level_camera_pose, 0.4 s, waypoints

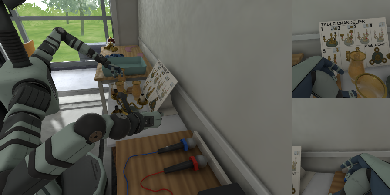R 23 360 423, 0 57 82, 100 -1 0, 47, tips 12 -1 104, 12 79 105, 5 37 62, -9 34 55. L -210 468 1003, 32 71 -62, -89 1 -45, 28, tips 13 -12 104, 13 -67 106, 6 -37 62, -8 -34 55. Base. Camera 648, 1 55 83, 100 -1 0
R506590356500557582600499500047t500500500i500500500m500500500r500500500 L447617501532571438411501455028t500500500i500500500m500500500r500500500 B500500500

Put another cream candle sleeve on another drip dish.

R506590356500557582600500500047t500499500 L423635529550565443424500435028
